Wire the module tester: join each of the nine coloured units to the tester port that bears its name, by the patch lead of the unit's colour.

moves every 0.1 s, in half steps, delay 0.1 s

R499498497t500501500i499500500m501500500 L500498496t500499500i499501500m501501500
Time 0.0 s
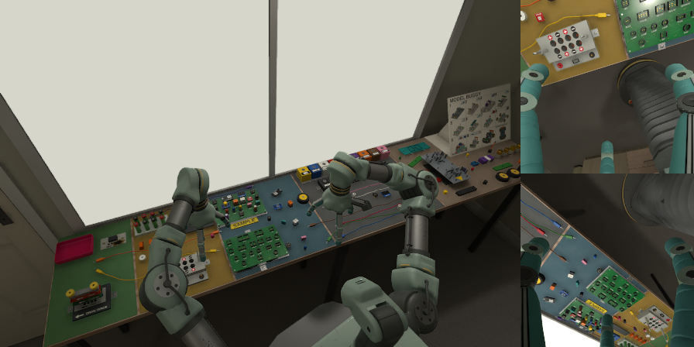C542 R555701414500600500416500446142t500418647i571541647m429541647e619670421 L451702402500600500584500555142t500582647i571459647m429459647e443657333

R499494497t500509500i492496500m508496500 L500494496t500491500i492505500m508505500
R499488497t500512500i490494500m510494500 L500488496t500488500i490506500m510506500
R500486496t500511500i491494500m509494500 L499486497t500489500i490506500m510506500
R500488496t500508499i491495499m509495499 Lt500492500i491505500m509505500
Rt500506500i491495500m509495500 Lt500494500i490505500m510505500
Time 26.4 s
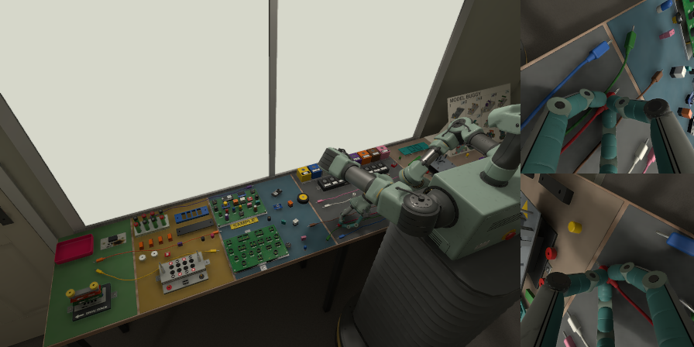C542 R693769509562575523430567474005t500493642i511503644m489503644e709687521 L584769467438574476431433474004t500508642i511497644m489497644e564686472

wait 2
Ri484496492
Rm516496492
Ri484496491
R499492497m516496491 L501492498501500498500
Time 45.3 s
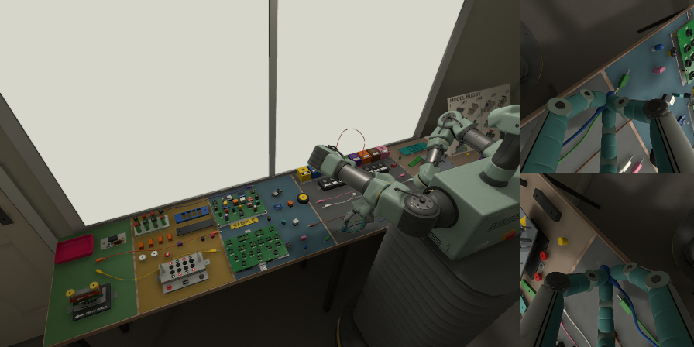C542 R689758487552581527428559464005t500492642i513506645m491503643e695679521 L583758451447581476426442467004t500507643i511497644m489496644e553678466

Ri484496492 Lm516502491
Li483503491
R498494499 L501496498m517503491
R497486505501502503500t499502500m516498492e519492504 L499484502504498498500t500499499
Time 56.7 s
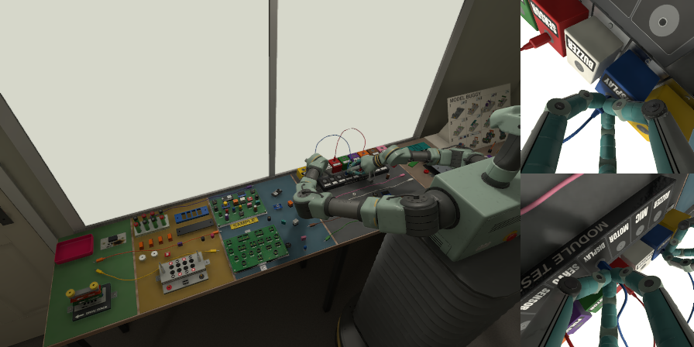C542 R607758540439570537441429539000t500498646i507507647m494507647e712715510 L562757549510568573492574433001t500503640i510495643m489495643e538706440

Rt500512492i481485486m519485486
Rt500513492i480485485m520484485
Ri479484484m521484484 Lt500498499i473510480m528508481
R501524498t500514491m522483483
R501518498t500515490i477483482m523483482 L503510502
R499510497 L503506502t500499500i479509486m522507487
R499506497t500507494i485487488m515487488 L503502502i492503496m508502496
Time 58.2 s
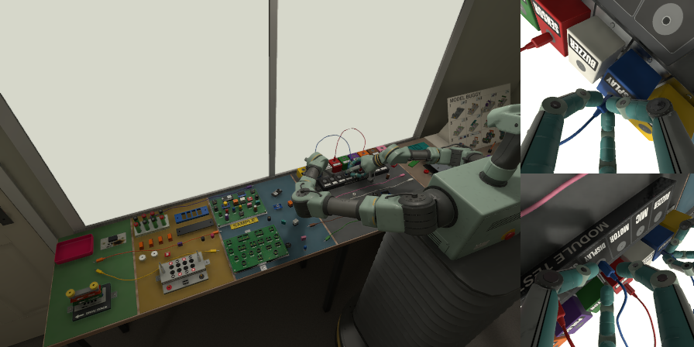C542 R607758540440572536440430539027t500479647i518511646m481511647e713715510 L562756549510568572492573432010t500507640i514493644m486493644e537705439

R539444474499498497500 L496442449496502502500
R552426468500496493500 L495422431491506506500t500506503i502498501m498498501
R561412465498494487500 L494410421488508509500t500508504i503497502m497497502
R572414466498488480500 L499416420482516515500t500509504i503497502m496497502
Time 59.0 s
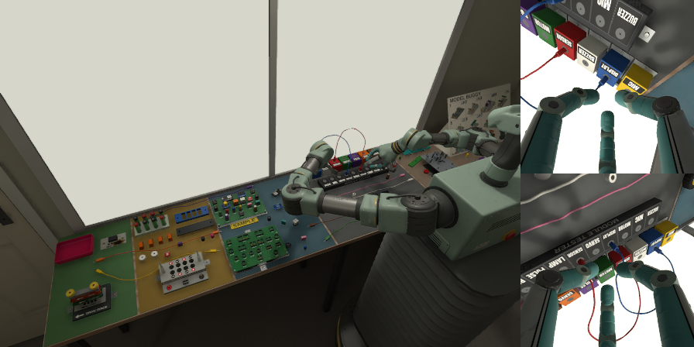C542 R625738531450582529425443534026t500479647i518511646m482511647e725697517 L562737529508580560475560424024t500520646i517490646m482490646e526690430

R553500504497476458500 L523502474466526526500
R552500503496478460500 L524502472466526526500
R553502502496478460500 L524502472466526526500
R553502502496478460500 L525502471468526525500
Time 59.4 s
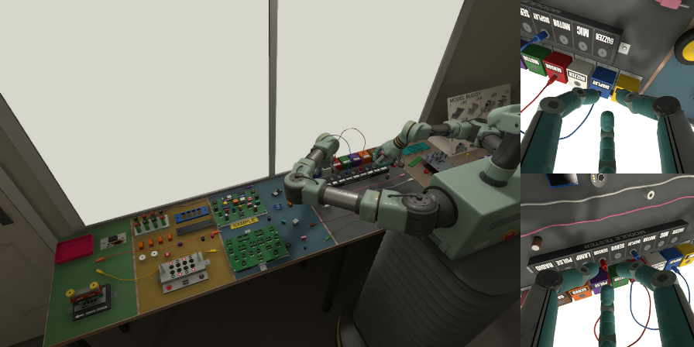C542 R634738532467592522411462524026t500479647i518511646m482511647e724687520 L565738524503590543456540420025t500520646i518490647m482490647e528684436

R552502503497476458500 L524502472467526527500
R552502503497476458500 L524502472467526527500
R550502502497478458500 L523502474466526526500
R550504502497478458500 L524504472467526524500
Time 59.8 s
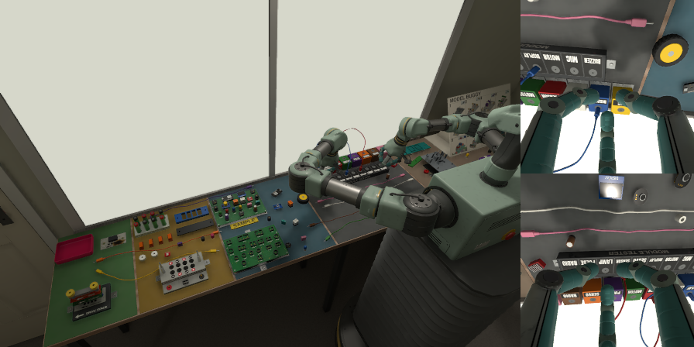C542 R643739532486598517402484512026t500479647i518511646m482511647e722680521 L568739519494596526439517422025t500520646i518490647m482490647e532679444

R550504502497478458500 L524504472467526524500
R551502501497478458500 L524504472468526525500
R551502501496478460500 L524504472467524527500
R551502501496478460500 L524504472467524527500
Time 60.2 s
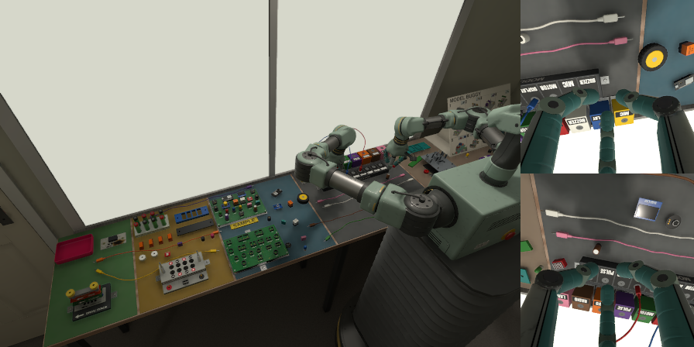C542 R652740533507599515400507499026t500479647i518511646m482511647e718674522 L572740515483598509428494431025t500520646i518490647m482490647e538674452

R552504503496476460500 L524504472467524527500
R551506501497476458500 L524504472467526527500
R553512502497478458500 L523508470468526525500
R558530498497478458500 L526526462468526525500
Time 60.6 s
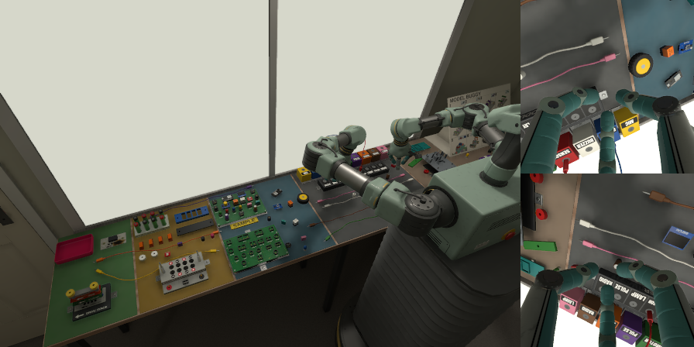C542 R661741533527595515405529486026t500479647i518511646m482511647e715671522 L575741510469595495421471445025t500520646i518490647m482490647e546670461

R563552496498478461500 L526546453468524525500
R562570493497482466500 L525568447472522523500
R555578494498484473500e498562496 L523580446477518519500
R544568494498490480500 L518572455483514513500
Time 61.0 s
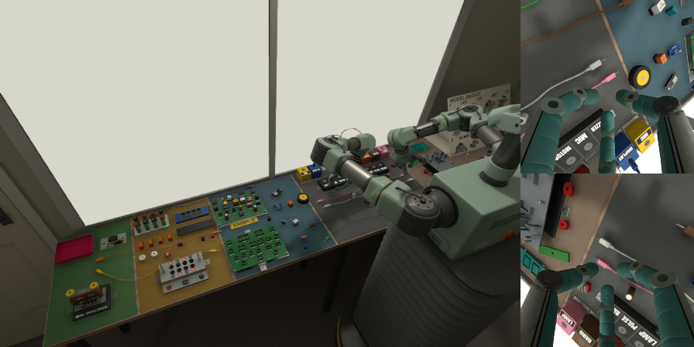C542 R671750533545588517416548475026t500479647i518511646m482511647e711672523 L579749503455588484420452462025t500520646i518490647m482490647e555671468

R532550494498492487500 L515556464488510509500
R519528495 L508530479
L503514488
R502502497501500498500
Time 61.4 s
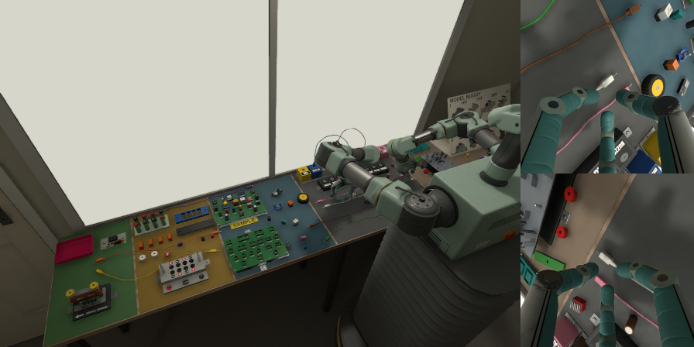C542 R677758533551584518421554471026t500479647i518511646m482511647e711680522 L581758498449584481421446471025t500520646i518490647m482490647e560677470

L500498496500500500500
hold
hold
hold
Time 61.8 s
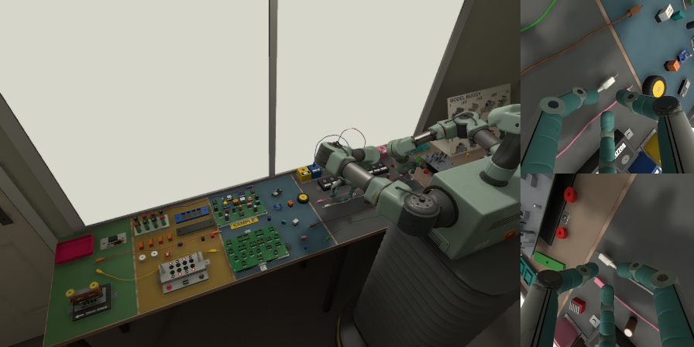C542 R677758533551584519421555471026t500479647i518511646m482511647e711680522 L581758497449584481421446471025t500520646i518490647m482490647e560678470

hold
R499496497 L498498499
hold
hold
R499496497
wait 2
R505502499502500497500 L494502494500500504500
R511508502504500493500 L489508491497500510500
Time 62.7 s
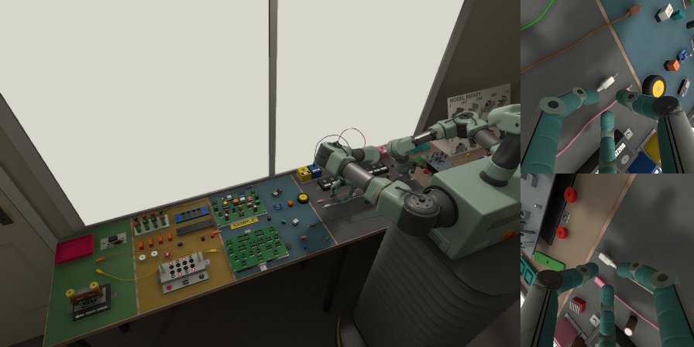C542 R677758533551584519421554471026t500479647i518511646m482511647e711680522 L580758497449584481421446471025t500520646i518490647m482490647e560678470

R519516507507500485500 L479516488495498516500
R524522510507500481500 L474524484493498519500
R526526511508500479500 L474528484493498519500
R524528507506498483500 L478528487494498517500
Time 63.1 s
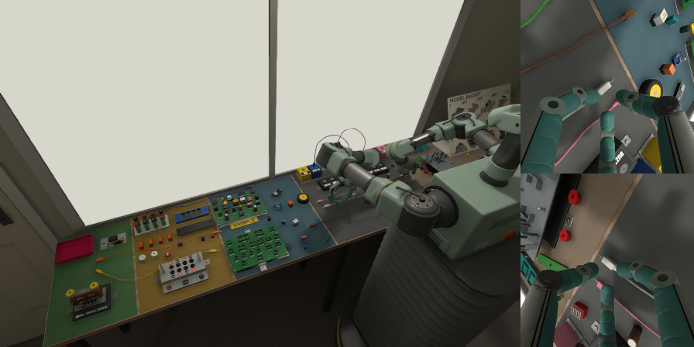C542 R679760534556580521425560473026t500479647i518511646m482511647e709681522 L577760496444580479425440471025t500520646i518490647m482490647e562679471

R517528503505500489500 L485528491
R512528500 L490528494
R505526499 L494528494499500502500
R504524500 L496524495
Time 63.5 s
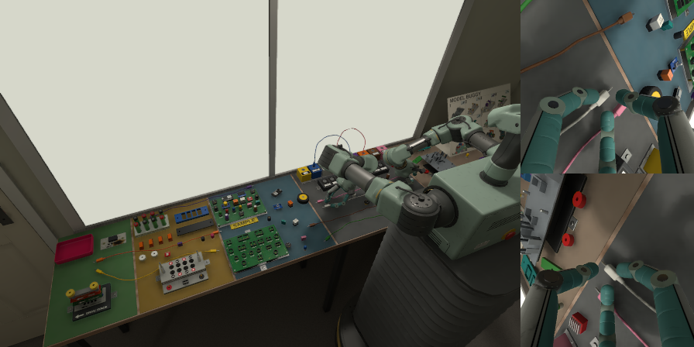C542 R683765535562575523430566474026t500479647i518511646m482511647e706685521 L574765495438575476430434473025t500520646i518490647m482490647e564683472

R501516498 L498518496
R501508498 Le500520496
Li501498500
Ri500502501 Lm499498501
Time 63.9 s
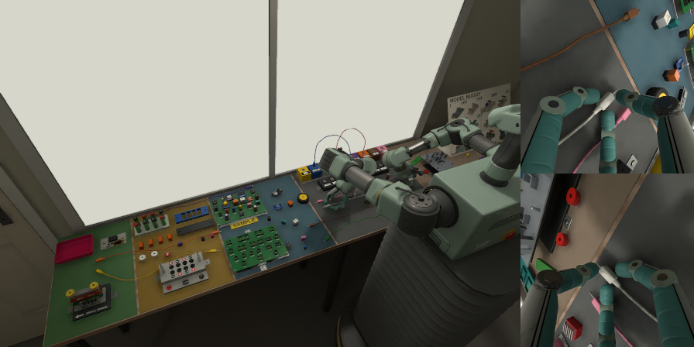C542 R683768535563575523430567474025t500479647i518509646m482509646e706688521 L574768494438574476431433473023t500520646i518492646m483491646e565686472

Lm499497501
Rt500505500i497501501m503501501 Lt500497501i497499501m503499501
Rt500506500i491497501m509497501 Lt500490501i491503501m508503501
Rt500506500m508497501 Lt500497499i496500499m504501499
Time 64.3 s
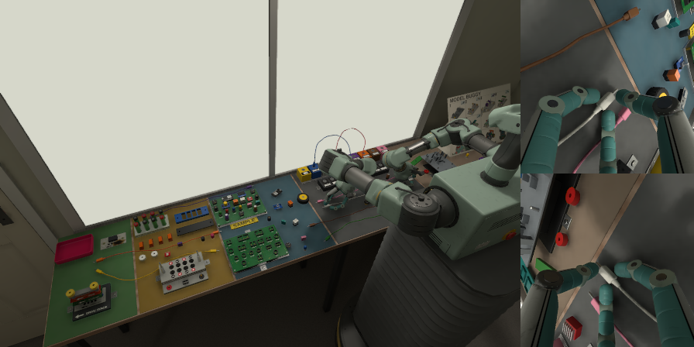C542 R683768535562575523430567474023t500480647i518508646m483508646e706688521 L574769494438574476431433473023t500520646i518492646m483492646e564687471

Rt500506499i495499500m504499500 Lt500491496i489505495m512505495
Rt500502499i498501499m502501499 Lt500487493i483508490m518508490
Rt500505497i493498496m507498496 Lt500486494i483509491m518509490
Rt500509495i487495492m513495492 Lt500491496
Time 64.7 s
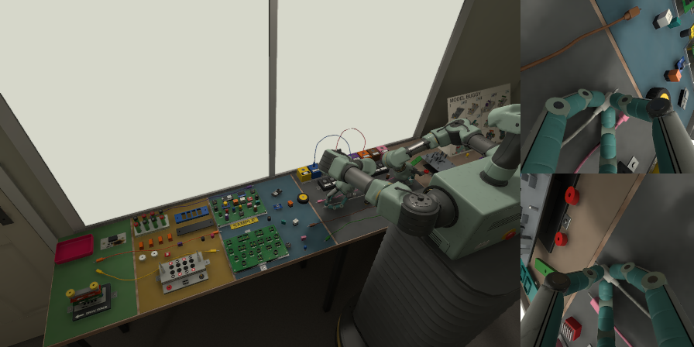C542 R683769536563575523430567474010t500487646i512505647m488505647e706688521 L573769494438574476431433473006t500510643i512496644m489496645e564687471

Rt500512493i482492489m518492489 Lt500495497i483506491
Rt500509495i483493490m517493490 L499498497m517506490
Rt500505497 Li482505490
hold
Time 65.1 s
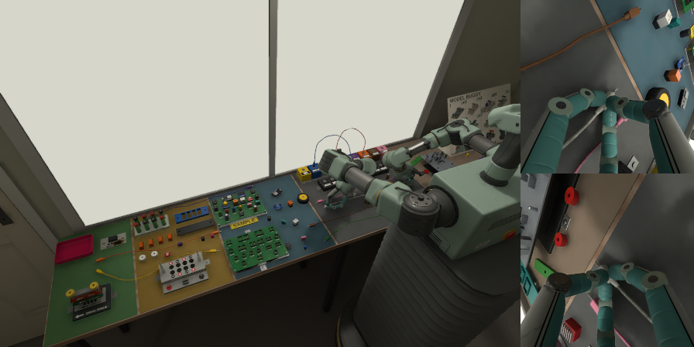C542 R683769535563575523430567474004t500494642i511503645m489503645e706688521 L574769494438574476431433473003t500506642i512497645m490497645e564687471

Lt500496498
Lm518505490
Ri483495490m517494490
Rt500504498
Rm517495490
L499496497
R499486497499500502500 L501486498501500498500i482504490
R498474496499500506500i482495490m518495490 L502472497503500495500i481504490
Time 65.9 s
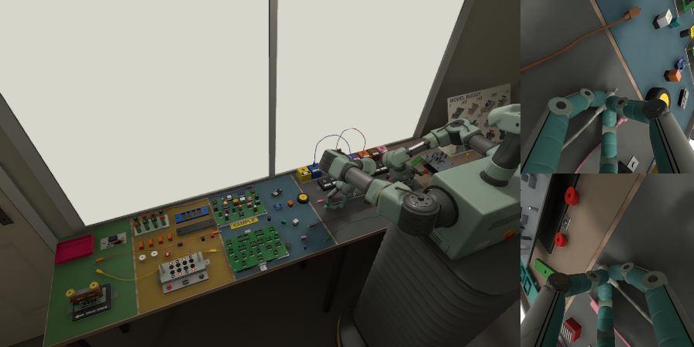C542 R683769535563575523430567474004t500494642i511503645m489503645e706688521 L574769494438574476431433473003t500506642i512497645m490497645e564687471

R498454496497500510500 L503456499503500490500m519504490
R496444495496500514500e534468506 L505444499506500487500
R496442495494500513500 L505444499506500487500
R498452496495500511500i482496490 L504452498505500489500t500497499
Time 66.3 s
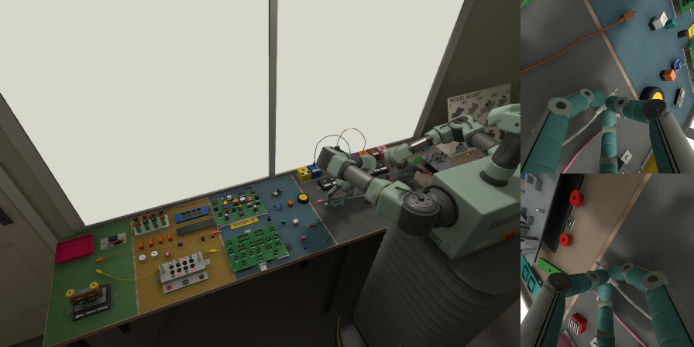C542 R683764535559578522427563473004t500494642i511503645m489503645e709684521 L574764495441577477428437472003t500506642i511497645m490497645e561682471

R497468498 L503468499m519504489
R498482499m518496490
hold
Lm520504489
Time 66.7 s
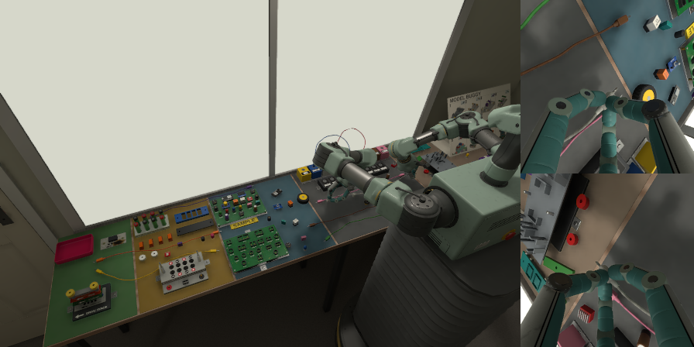C542 R682758535555581520424559472004t500494642i511503645m489503645e713680522 L575758495445581479425441471003t500506643i512496645m490497645e558677469

hold
Rt500503499 Li480504489
R499490497501500503500m519496490 L501490498501498498500
R497478498501502505500i481496490 L501476498505498496500
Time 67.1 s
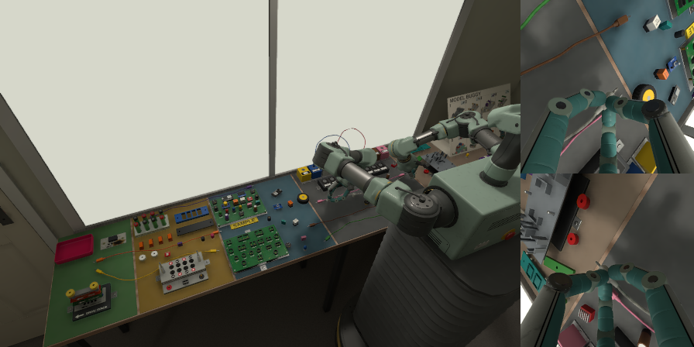C542 R682758535555581520424559472004t500494643i511503645m489503645e713680522 L575758495445581479425441471003t500506643i512496645m490497645e558677469

R491454499502504513500 L500450500511494490500t500498499
R486430501501508517500 L498420503517490484500i480503489
R472410504501510526500 L496404507522484478500
R452404506501514533500 L495404511527482474500e440448452
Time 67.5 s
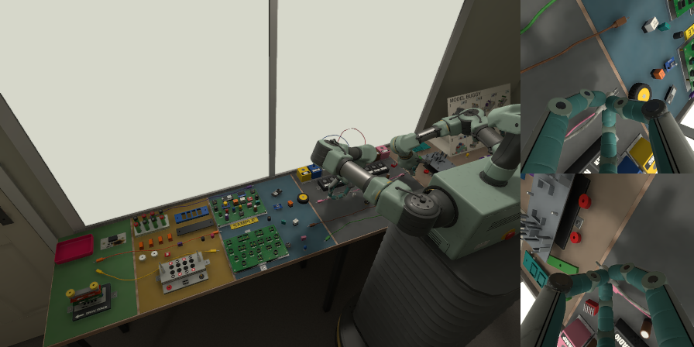C542 R681753535551584520421555474004t500494643i511504645m489504645e715676522 L575752495449584481423446466003t500506643i511496645m490497645e555672467

R427416509502516539500 L494420517529480471500m520503489
R404436512503518542500i481496489 L493442524530478469500t500499499
R387456516502518543500e470506503 L491460527530478469500
R379468518502518543500t500504498i484494491m516494491e462518505 L491472527532478470500t500499500
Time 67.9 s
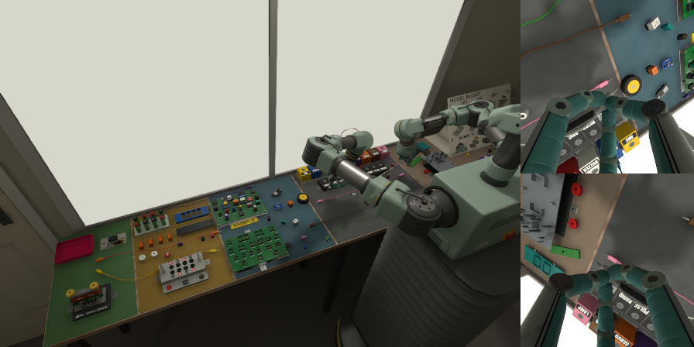C542 R670739537535592517409538481003t500495642i511503645m489503645e718667522 L575739498464593490421464451003t500506643i511496645m490496645e545664459

R377474517502518543500t500505497i484494491m516493491 L492474528533478469500
R377474517504518544500 L493474526533478469500
R377472517504518544500i484494491 L493474526533478469500
R377472517504518544500 L493474526532478470500
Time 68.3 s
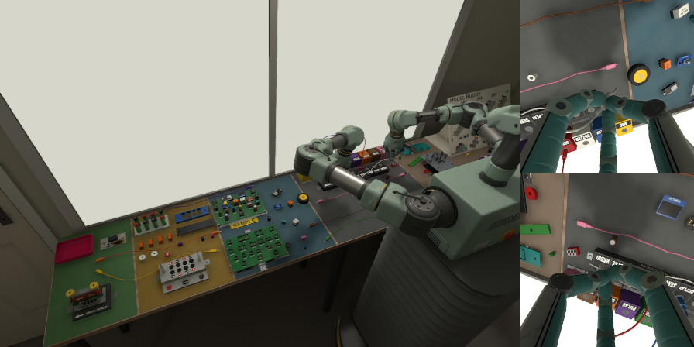C542 R650735540514598516402515492001t500495642i510502645m490502645e711669523 L574735504482598504424488436003t500506643i511496645m490496645e537667451

R379474515504518544500 L493476526532478470500
R377476517504518544500 L494474529533478469500
R377476517504518544500t500499501i491499496m509498496 L495476527533478469500
R379476518504518544500t500494503i497502500m503502500 L495474527533478469500t500499500
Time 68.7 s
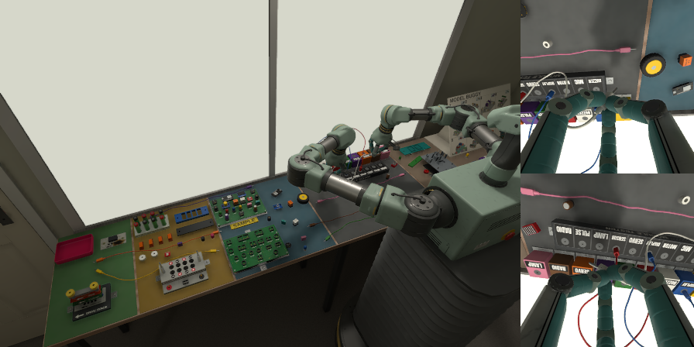C542 R629731543492598517400491502001t500495642i510502645m490502645e704673522 L573731509497598520433513427003t500506643i511496645m490496645e530671442

R379474515504518544500 L495476527532478470500t499500500
R379476515504518544500t500496502 L495474527532478470500
R380476516504518544500t500503498i492497495m508497495 L497482528533478469500
R383482516504518544500t500509495i486493491m515493490 L497494528533478469500m521503488
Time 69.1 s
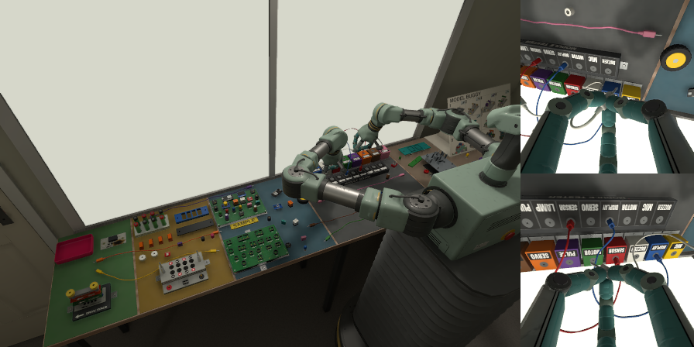C542 R608727547470593521406467512005t500490645i510504646m490504646e695677521 L572727514510592538446537424003t500506643i511496645m490496645e526675434

R395500518504518544500t500510495i484493490m516493490 L497524531532478470500
R410532521504518544500m516494490 L501558533529480471500
R433564522504516540500 L503590534526482476500
R453584523504514535500 L505604534522486478500
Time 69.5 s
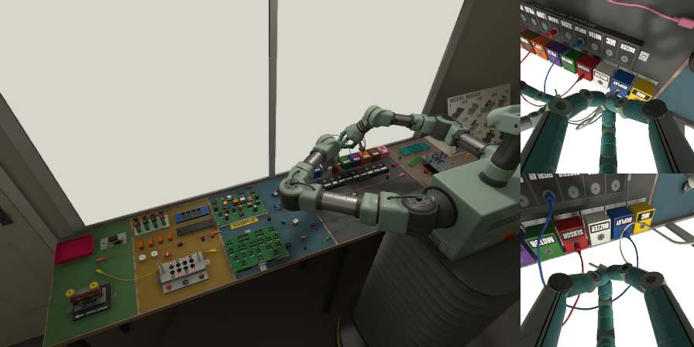C542 R589727550451583526418446520001t500494643i510502645m490502645e686684519 L571729520520581555464558427003t500506643i511496645m490496645e524684427

R469588521502510527500 L507602530518490485500t500501500
R479582515503506518500t500505497 L509590527512494491500i479503488
R483568509501504510500i485495491m515494491 L508576521508496495500
R486554503 L509558517
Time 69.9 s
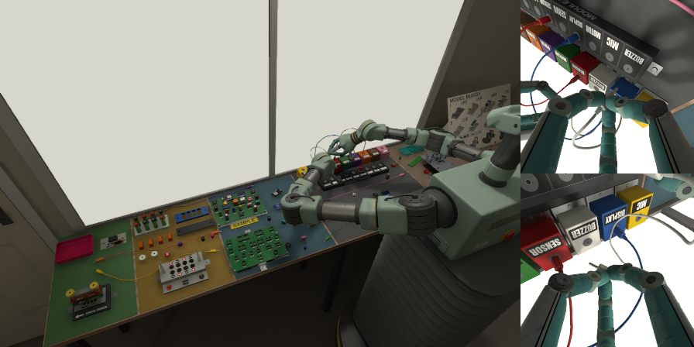C542 R581740554440574531430433525001t500494643i510502645m490502645e684698515 L572746526523573565475569432004t500507643i511496645m490496645e527698425

R492538502m515495491 L507540511t500500501
L506522506
hold
R503498499
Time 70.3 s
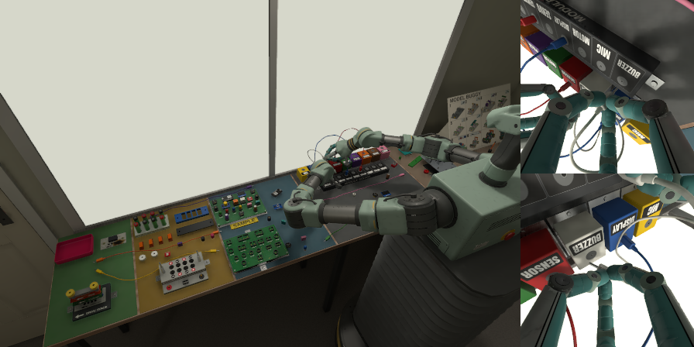C542 R579748555439573531432432525001t500494643i510502645m490502645e681702512 L573754529524571566477570433004t500507644i511496645m490496645e529704426

hold
Rt500499500i492499496m508499496 Lt500501500
Rt500495502i497502499m502502499
Lm521502488
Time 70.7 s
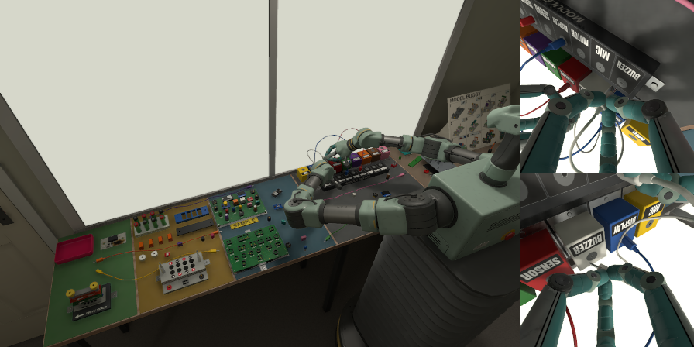C542 R579748555439573531432432525002t500493643i510502645m490502645e681702512 L573755529524571566477570433004t500507644i511496645m490496645e530704426

R505496499 L504496498
Rt500504499i492497496m509497496
Rt500509495i486493491m515493491 L505496499
Rt500510494i484493490m516492490
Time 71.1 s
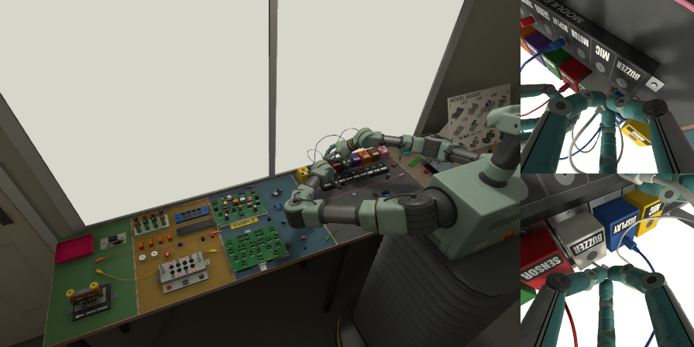C542 R579748556439573531432432525004t500492644i510503645m490503645e681702512 L573755529524571566477570433004t500508643i511496645m490496645e530704426

R504496498t500507495
Rt500501500i491498496m509498496
Rt500495503i498502500m503502500
R504494498 Lt500501501i480502489m520502489
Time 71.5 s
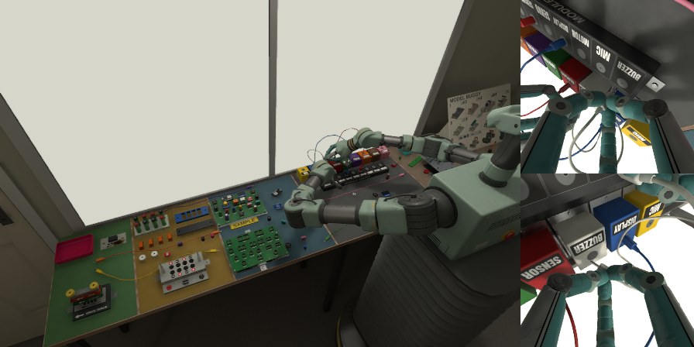C542 R579748556439573531432432525002t500493643i510502645m490502645e681702512 L573755529524571566477570433004t500508643i511496645m490496645e530704426

R506482494t500497501 L504492498t500502501i482502490m518502490
R506462490501500498500t500501500i496500498m505500498 L503490495i483501491m517501491
R509432482500496493500t500506497i491496495m510496494 L503484495t500502501i484501492m516501492
R513408471499494486500t500507497i489495494m511495494 L504480493i485501493m515501493
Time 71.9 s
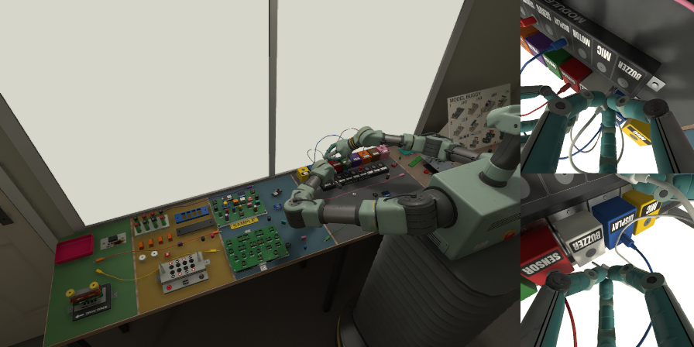C542 R579745555439573532431432525005t500490645i510504645m490504646e682701513 L573754528524571566477570433005t500509644i511496645m490496645e530704426

R525392459499488474500t500505497i489496494 L505474491
R542394450498486464500t500500499i493499496m507499496 L506470490t500496498i489504495m511504495
R574424451498484457500t500496501i498502499m502502499 L507464488
R603460457497482454500 L508460486i490503495
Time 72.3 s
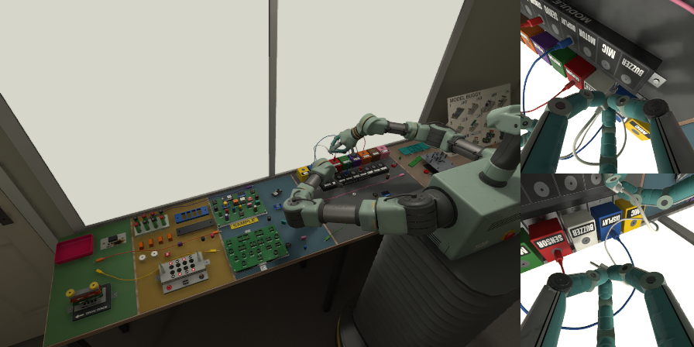C542 R583730549448581528421442521003t500492644i510503645m490503645e683690516 L574751527524571566477570433005t500509644i512496645m489497645e529702426

R628494463496482453500t500499501i496500499m504500499 L509456485t500498499i489502495
R639510467496482453500t500504499i492497496m508497496 L510454483m511502494
R644516468497484454500t500505498i490496495m510496495 L513454482t500499499
R644518468497482454500 L515456479
